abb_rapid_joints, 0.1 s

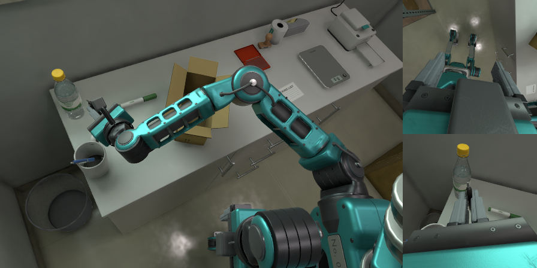R joints 109 37 -124 77 -135 76 85, 660 -401 201, 57 -69 -45, -64 -72 28, 11. L joints 127 5 -85 83 -54 101 -97, 344 -48 355, 0 0 -100, 0 -100 0, 94. Torso joints 141. Camera 489 -23 851, -17 -44 -88, -98 0 18
T_ROB_R: MoveAbsJ [108.6,36.9,-124.1,77.2,-135.5,75.9,85.0], vmax, fine, tool0;
T_ROB_R: g_MoveTo 11.3;
T_ROB_L: MoveAbsJ [127.2,5.2,-85.2,82.6,-53.6,101.4,-97.2], vmax, fine, tool0;
T_ROB_L: g_MoveTo 94.0;
Set_torso [140.5];

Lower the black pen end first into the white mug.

T_ROB_R: MoveAbsJ [107.5,31.6,-124.6,74.2,-137.8,82.8,93.4], vmax, fine, tool0;
T_ROB_R: g_MoveTo 0.5;
